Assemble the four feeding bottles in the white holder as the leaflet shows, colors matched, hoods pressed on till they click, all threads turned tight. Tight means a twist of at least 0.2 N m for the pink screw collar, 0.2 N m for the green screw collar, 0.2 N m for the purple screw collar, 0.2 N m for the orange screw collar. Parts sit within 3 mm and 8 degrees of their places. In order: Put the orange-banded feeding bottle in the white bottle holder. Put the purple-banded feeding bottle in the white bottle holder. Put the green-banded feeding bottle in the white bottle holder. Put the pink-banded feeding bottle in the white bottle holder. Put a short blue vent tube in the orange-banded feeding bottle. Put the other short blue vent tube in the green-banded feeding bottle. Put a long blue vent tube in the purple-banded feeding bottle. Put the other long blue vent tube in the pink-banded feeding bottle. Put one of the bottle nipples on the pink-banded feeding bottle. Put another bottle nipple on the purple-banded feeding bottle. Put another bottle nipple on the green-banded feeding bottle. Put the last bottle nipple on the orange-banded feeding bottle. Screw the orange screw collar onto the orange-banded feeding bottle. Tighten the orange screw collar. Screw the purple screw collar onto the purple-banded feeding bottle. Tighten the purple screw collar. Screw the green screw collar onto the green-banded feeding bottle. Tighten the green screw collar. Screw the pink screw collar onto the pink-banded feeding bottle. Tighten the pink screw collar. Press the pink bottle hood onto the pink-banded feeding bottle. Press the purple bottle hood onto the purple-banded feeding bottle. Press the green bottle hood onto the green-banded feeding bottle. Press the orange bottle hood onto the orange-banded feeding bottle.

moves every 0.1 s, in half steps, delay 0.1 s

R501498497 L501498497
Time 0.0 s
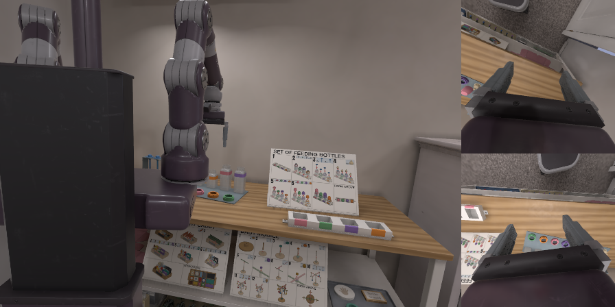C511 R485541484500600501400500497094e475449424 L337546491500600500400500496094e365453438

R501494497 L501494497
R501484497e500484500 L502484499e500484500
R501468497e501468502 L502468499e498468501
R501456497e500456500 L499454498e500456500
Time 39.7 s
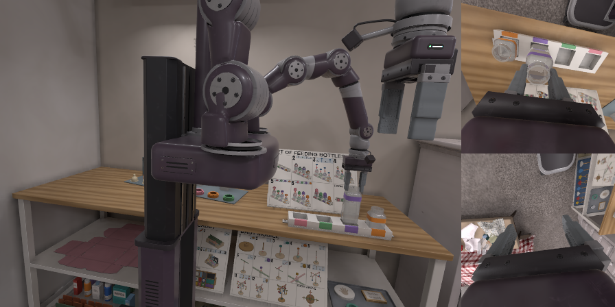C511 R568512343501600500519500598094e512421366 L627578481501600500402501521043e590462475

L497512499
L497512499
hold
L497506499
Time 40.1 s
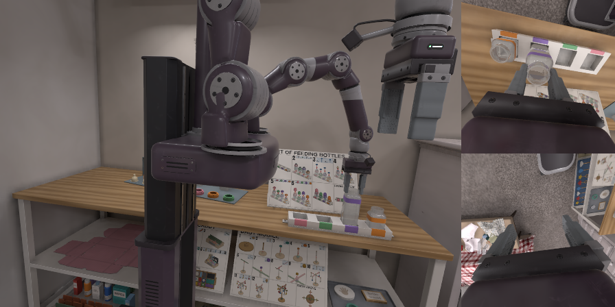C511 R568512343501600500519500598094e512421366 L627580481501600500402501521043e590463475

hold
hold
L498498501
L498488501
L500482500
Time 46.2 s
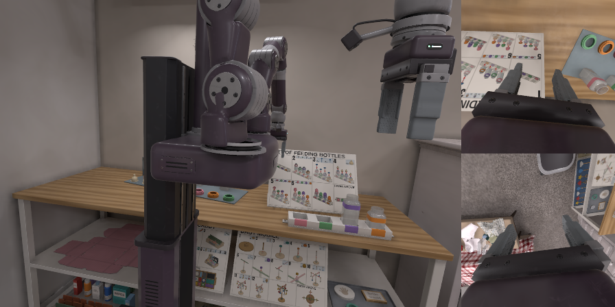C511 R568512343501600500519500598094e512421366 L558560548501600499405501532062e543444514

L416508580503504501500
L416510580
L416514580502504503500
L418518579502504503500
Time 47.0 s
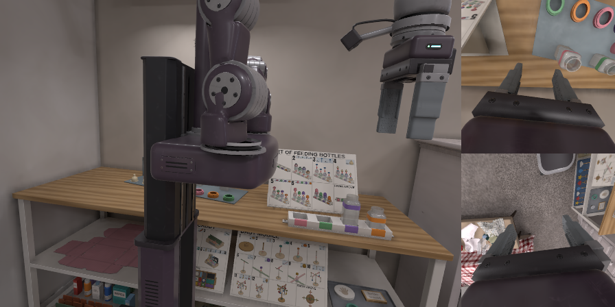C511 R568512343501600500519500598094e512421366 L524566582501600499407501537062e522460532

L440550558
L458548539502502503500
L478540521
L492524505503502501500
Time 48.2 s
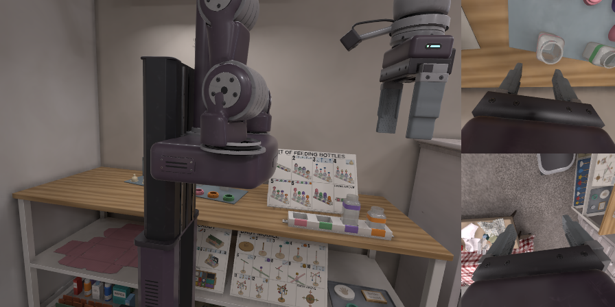C511 R568512344501600500519500598094e512421366 L510579595500600500408500540062e515479540

hold
hold
B497500500
B488500500
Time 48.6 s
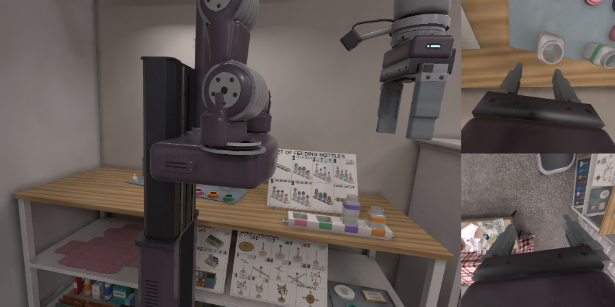C511 R568512343501600500519500598094e512421366 L511579595500600500408500540062e515479540

B474500500
B461501500
B451501500
B444501500
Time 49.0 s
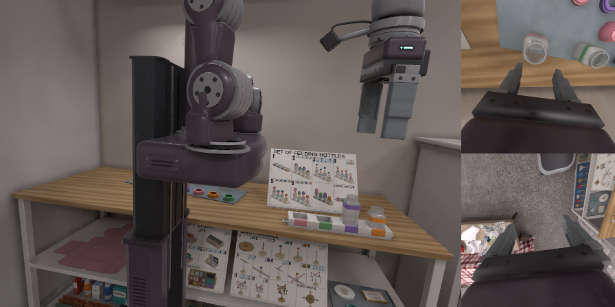C511 R557512346500600500519500598094e503421368 L500579597500600500408500540062e505479542

B441501501
B442501501
B447500500
B455500500
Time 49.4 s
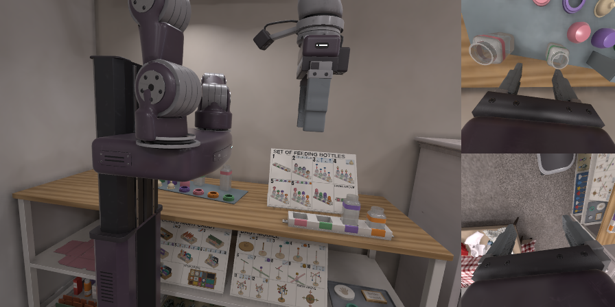C511 R534512351501600500519500598094e480421373 L477579602500600500408500539062e482479547

B466500500
B480501500
hold
hold
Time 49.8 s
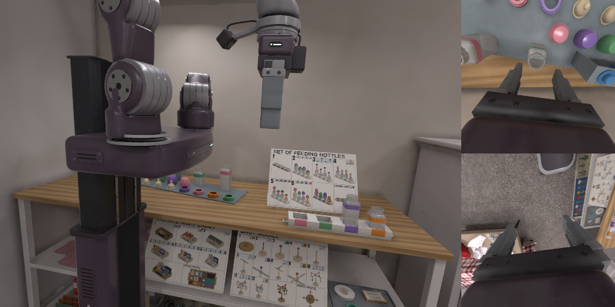C511 R519511353501600500519500598094e466421376 L462579605501600500408501539062e467479549

hold
hold
hold
hold
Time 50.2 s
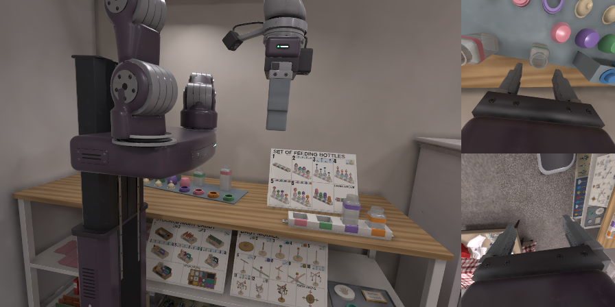C511 R521512353500600500519500598094e465421376 L464579604500600500408500539062e467479549

hold
hold
hold
hold
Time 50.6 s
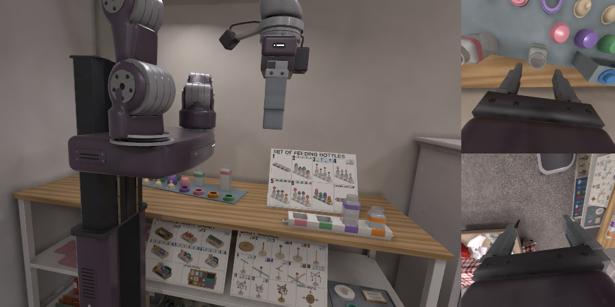C511 R520512353501600500519500598094e465421376 L463579605500600500408500539062e467479549

hold
hold
hold
hold
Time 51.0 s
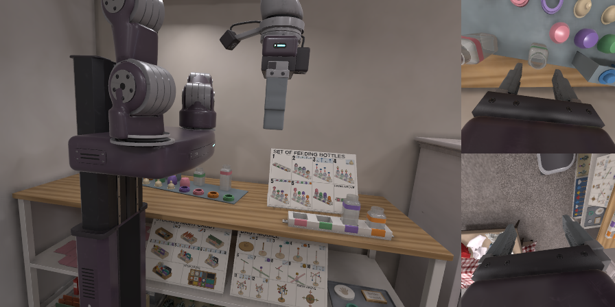C511 R520512353501600500519500598094e465421376 L463579605500600500408500539062e467479549

hold
L502520499
L503544501
L503556501
L501552502
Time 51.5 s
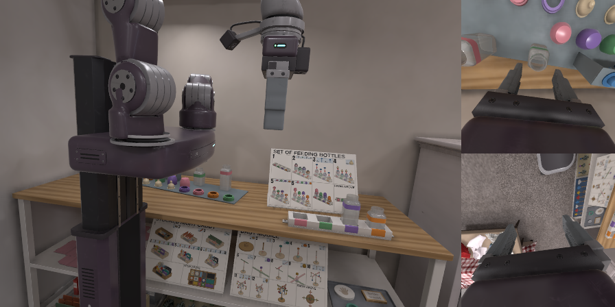C511 R520512353501600500519500598094e465421376 L463583605500600500408500539062e467483550

L500546500
L501538497
L501526497
L502516499
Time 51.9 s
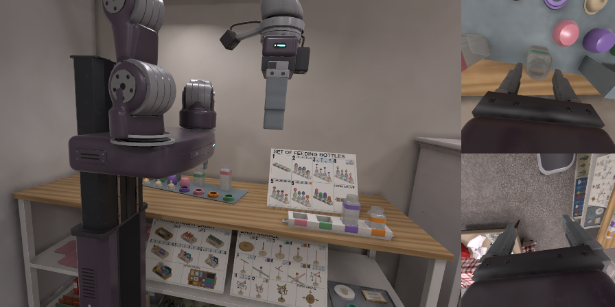C511 R520512353501600500519500598094e465421376 L463593605500600500408500539062e467492552

hold
hold
hold
hold
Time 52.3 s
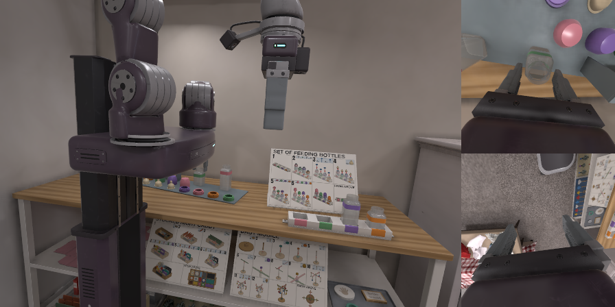C511 R520512353501600500519500598094e465421376 L463596605500600500408500539062e467495552

hold
hold
L498498497
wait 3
L501496497500500500460
L502496499500500500460
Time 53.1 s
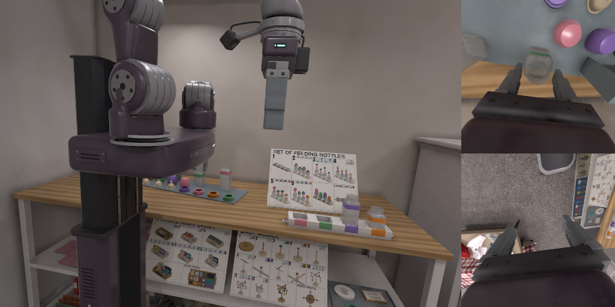C511 R520512353501600500519500598094e465421376 L463596605500600500408500539062e467494552

L502498499500500500460
L501498497500500500490
L501482497500500500490
L501452497500500500490
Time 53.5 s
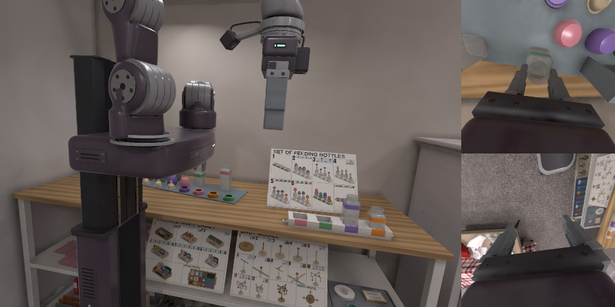C511 R520512353501600500519500598094e465421376 L463596605500600500408500539043e467494552

L502420496
L508400490
L521396477500498500500
L538404464
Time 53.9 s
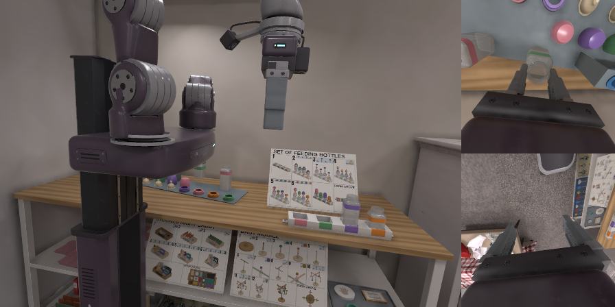C511 R520512353501600500519500598094e465421376 L464582605500600501408500539043e468481550

L556418450498498501500
L567434438497496499500
L576446433497496499500
L578456429497496499500
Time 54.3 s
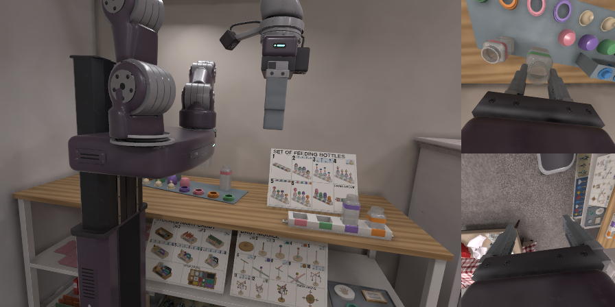C511 R520512353501600500519500598094e465421376 L474565596500600501407499537043e474462543

L581464427497496499500
L580470425
L582474424497498499500
L584480423499496498500
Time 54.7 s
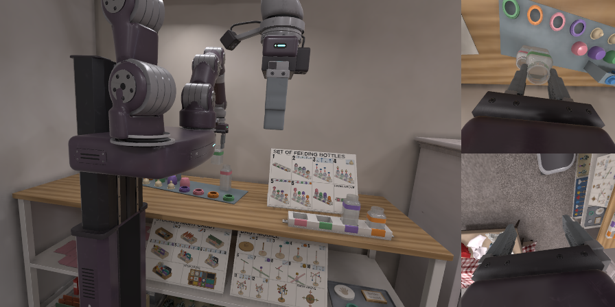C511 R520512353501600500519500598094e465421376 L491557582499600501406499535043e483450533

L584484423
L584486423497498499500
L583490426497498499500
L583492426499498498500
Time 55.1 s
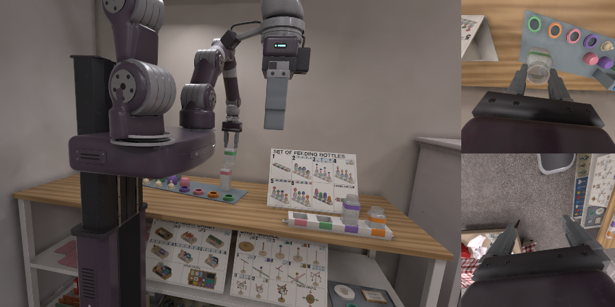C511 R520512353501600500519500598094e465421376 L509554566499600501406499533043e493443524

L584494423499496498500
L583498421
L584500423499498498500
L584502423499498498500
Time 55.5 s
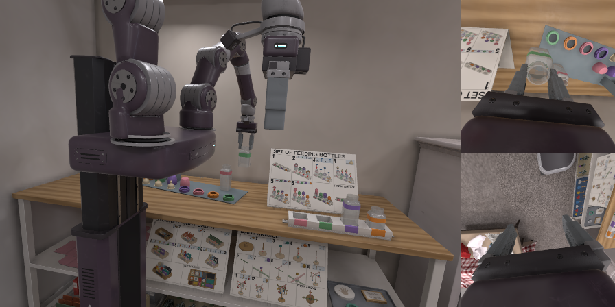C511 R520512353501600500519500598094e465421376 L527553551499600501405499531043e503441516

L584504423
L582506424499498498500
L582508424499496498500
L582510424
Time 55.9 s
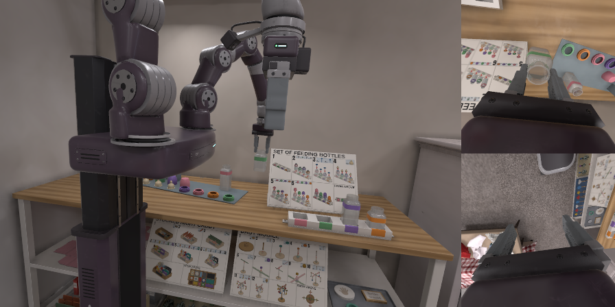C511 R520512353501600500519500598094e465421376 L544554536499600501404499529043e513441508

L582512424498498497500
L582516424498498497500
L583518426499496498500
L583520426499496498500
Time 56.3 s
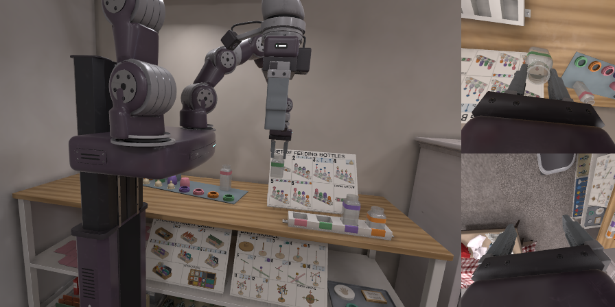C511 R520512353501600500519500598094e465421376 L562557521500600501404499527043e524446500

L580522425
L579526426499498498500
L578530429499496498500
L578536429499496498500
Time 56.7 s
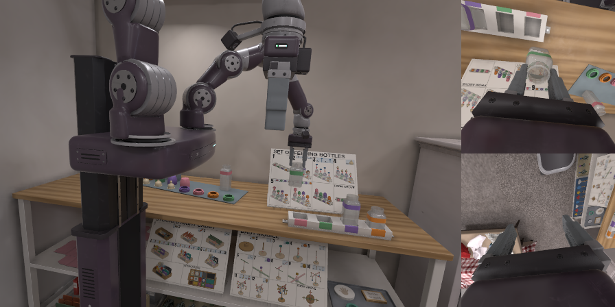C511 R521512353501600500519500598094e465421376 L579562506499600501403499525043e535454492

L576542430499496498500
L573550432
L564560440500496496500
L551568453
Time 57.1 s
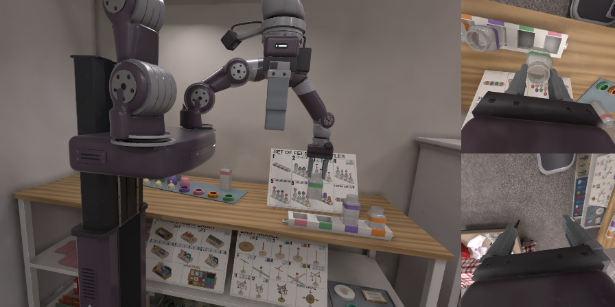C511 R521512353501600500519500598094e465421376 L594570494499600500403498522043e545468484

L533566467
L515556483
L504536495
L499516498
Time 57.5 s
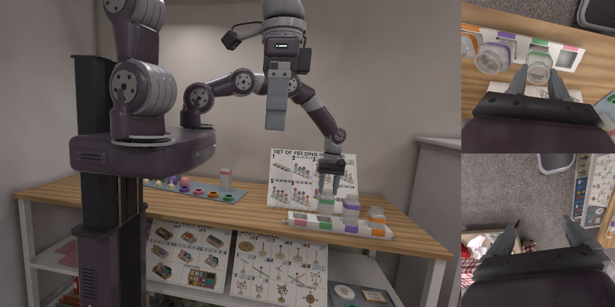C511 R521512353501600500519500598094e465421376 L604585485500600500402500521043e551483480

L497502499
hold
hold
hold
hold
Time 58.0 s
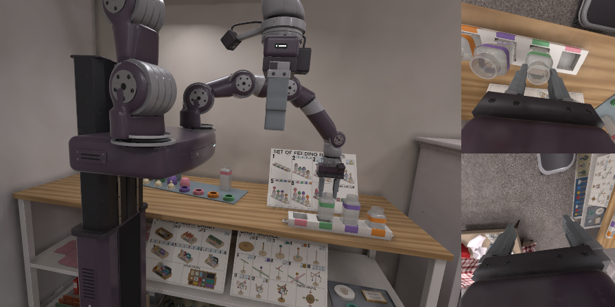C511 R521512353501600500519500598094e465421376 L604587485500600500402500521043e551484480

hold
L496498500
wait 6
L498502501
L498506501
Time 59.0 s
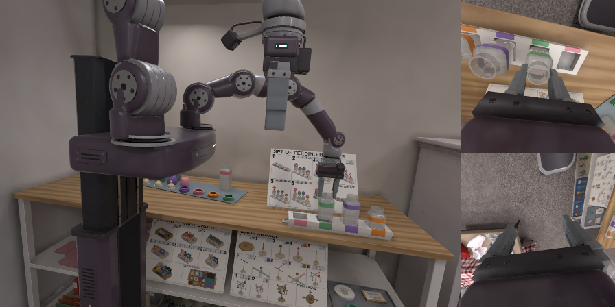C511 R521512353501600500519500598094e465421376 L604587485500600500402500521043e551484480

L498508501
L497510499
L497512499
L497512499
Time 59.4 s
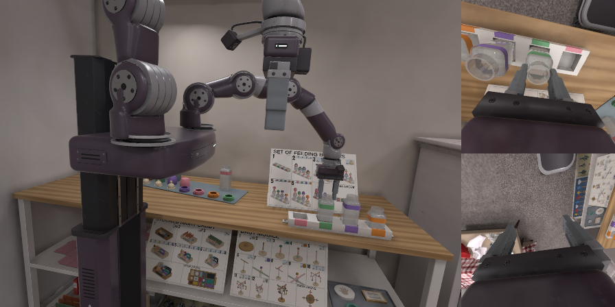C511 R521512353501600500519500598094e465421376 L604589485500600500402500521043e551486481

L498506501
hold
L497498499
hold
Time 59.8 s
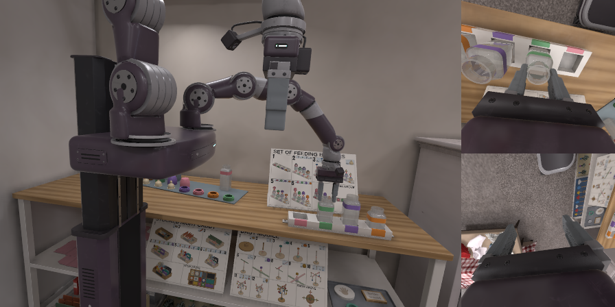C511 R520512353501600500519500598094e465421376 L604591486500600500402500521043e551488481

L497500499
L497510499
L497518499
L499520498
L500516500
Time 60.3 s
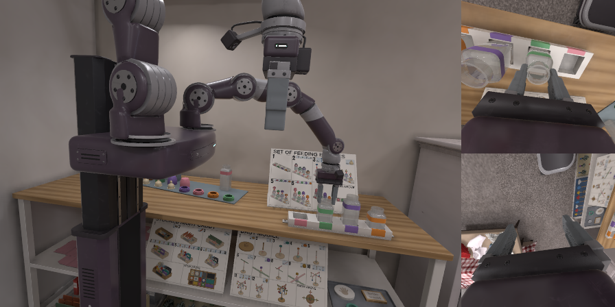C511 R520512353501600500519500598094e465421376 L604593485500600500402500521043e552490481

L497512499
L497506499
L497502499
hold
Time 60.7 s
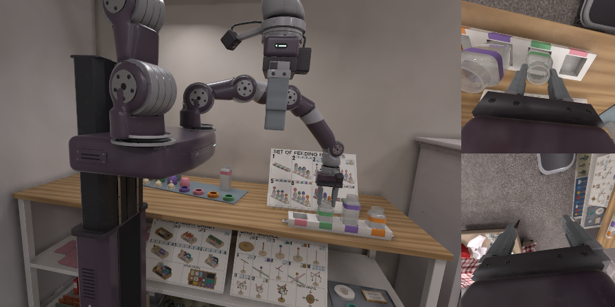C511 R520512353501600500519500598094e465421376 L604596485500600500402500521043e552492481

hold
L497502499500500500519
hold
hold
hold
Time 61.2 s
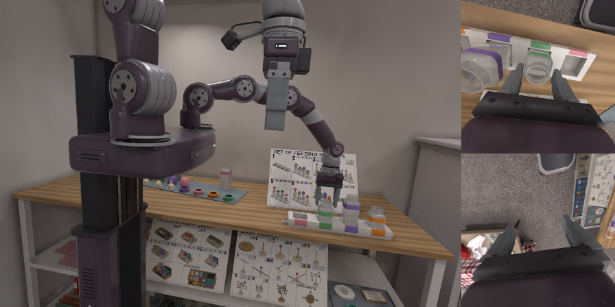C511 R521512353501600500519500598094e465421376 L604596485500600500402500521062e552493481

L498492501
L495470503
L491444508
L473428524500502500500
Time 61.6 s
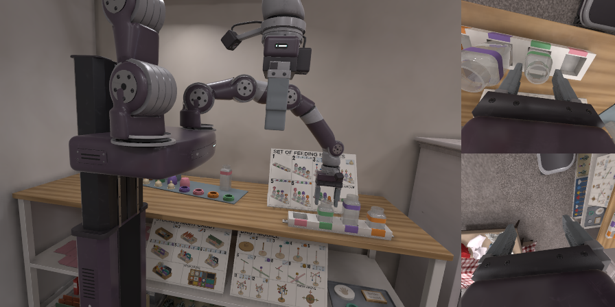C511 R521512353501600500519500598094e465421376 L604594486500600500402500521062e552491481

L454426543
L438432563498504501500
L429440571499506503500
L425450576
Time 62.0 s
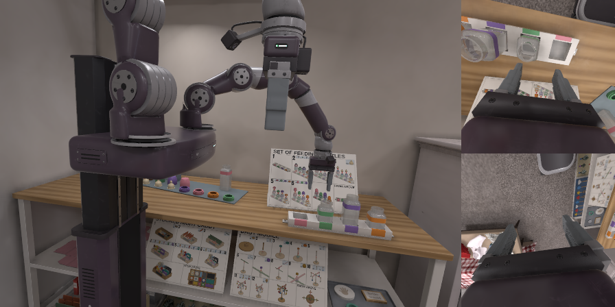C511 R520512353500600500519500598094e465421376 L596580494501600500403501523062e547473486

L424456577501504502500
L422462578501504502500
L422464578501504502500
L421466581501504502500
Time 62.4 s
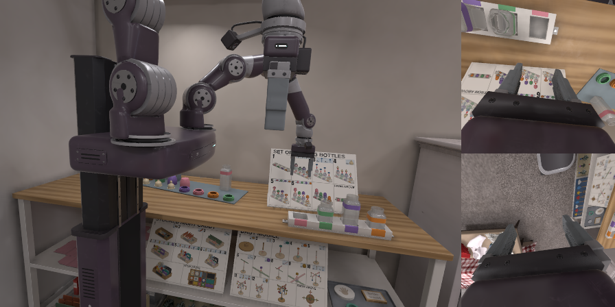C511 R520512353500600500519500598094e465421376 L580571510501600500404501526062e537460495

L420470582
L419474581499504503500
L419476581
L420478582501504502500
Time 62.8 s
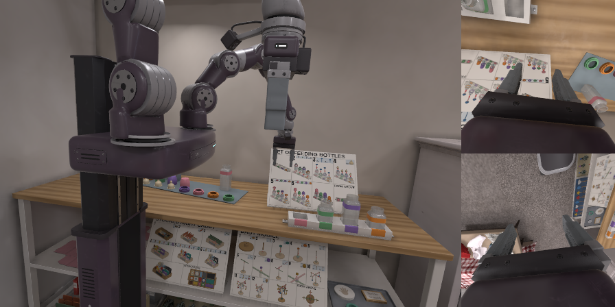C511 R520512353500600500519500598094e465421376 L564565527501600500404501529062e527452505

L420478582
L417480582501502502500
L417484582501504502500
L418486583
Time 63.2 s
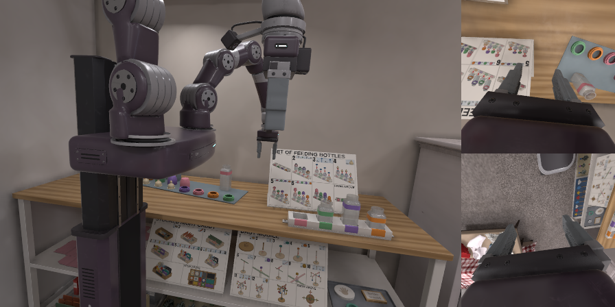C511 R520512353501600500519500598094e465421376 L547561543501600499405501531062e516449514

L418488583501504502500
L418492583502504503500
L418494583502504503500
L418500583501504502500
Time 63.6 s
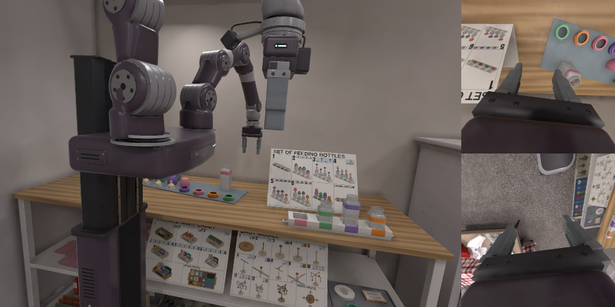C511 R520512353501600500519500598094e465421376 L530559561501600499406501534062e505449523

L420504582
L420512582503504501500
L422520578503506501500
L435536565
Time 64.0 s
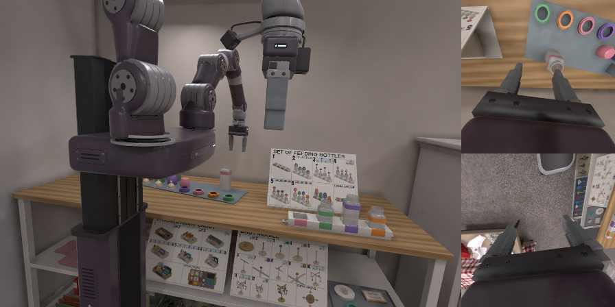C511 R520512353501600500519500598094e465421376 L513560578500600499407501537062e496453532

L449546549501502502500
L471548528
L488542510
L498526501
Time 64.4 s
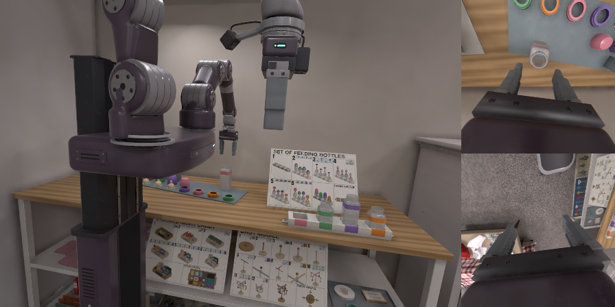C511 R520512353501600500519500598094e465421376 L503569589500600499408501539062e490463540

hold
hold
hold
L499498498
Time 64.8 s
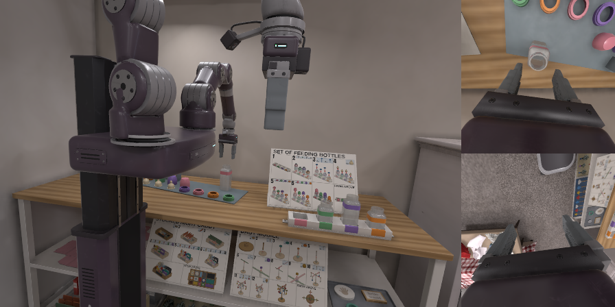C511 R520512353501600500519500598094e465421376 L502572589500600500408500539062e490466541

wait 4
L501498497
hold
hold
hold
L500514496
L500532496
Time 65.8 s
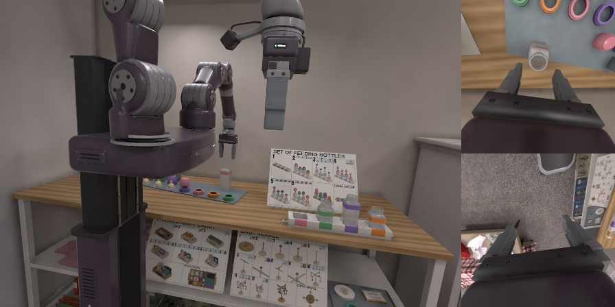C511 R520512353501600500519500598094e465421376 L503572589500600500408500539062e490466541

L500542496
L499540498502502499500
L498536497
L499528498
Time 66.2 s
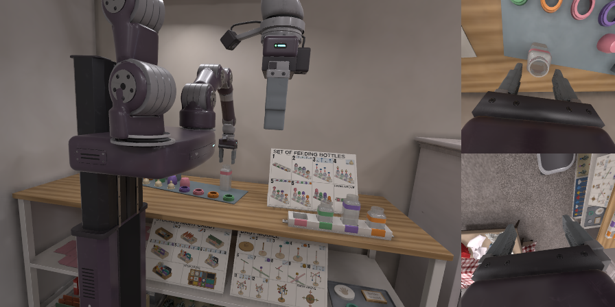C511 R520512353501600500519500598094e465421376 L503579588500600500408500539062e491471543

L501522497
L501514497
hold
L499500498
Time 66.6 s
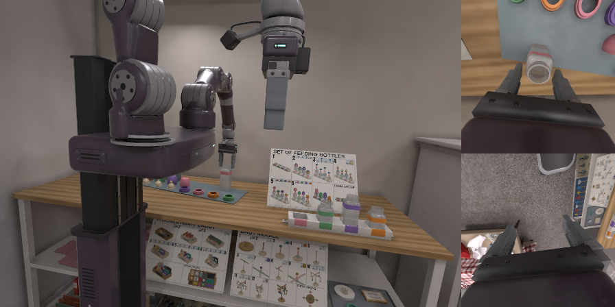C511 R520512353501600500519500598094e465421376 L503586588500600500408500540062e491475545

hold
hold
L499498498500500500460
L499498498500500500460
L499498498500500500460
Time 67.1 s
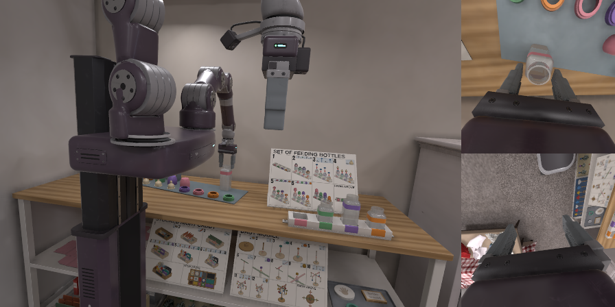C511 R520512353501600500519500598094e465421376 L502586588500600500408500540059e491475545

L499498498500500500490
Re500502500 L501484494500500500490e504482502
L507456488500498500490
L519436474
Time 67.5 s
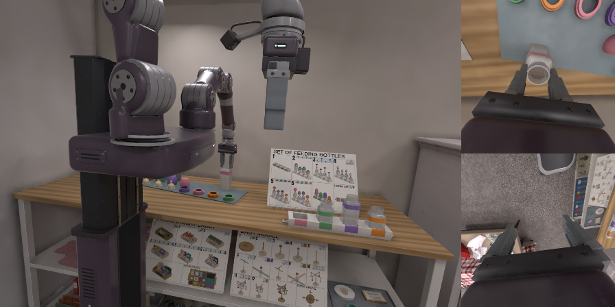C511 R520512353501600500519500598094e465421376 L502586588500600500408500540043e491474545

L536430449500496500500
L552436429498496501500
L562446418498494501500
L565458413
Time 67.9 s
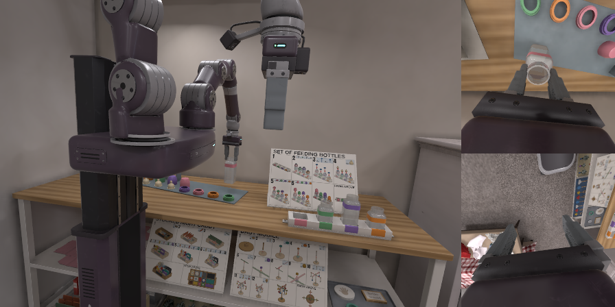C511 R520512353501600500519500598094e465421376 L508574581500600501407500537043e496460538

L566464410497496499500
L566470410497496499500
L567474408499496498500
L567478408499496498500
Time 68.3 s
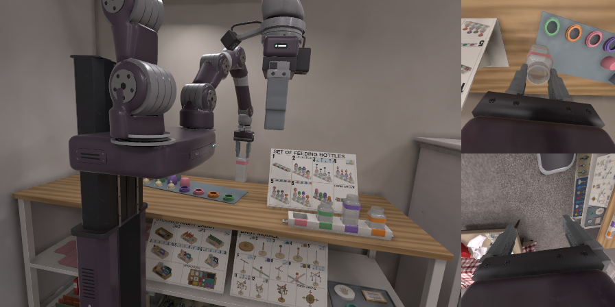C511 R520512353501600500519500598094e465421376 L524565561499600501406499534043e504450526

L568482406497496499500
L569486408497496499500
L569488408499496498500
L568490406499496498500
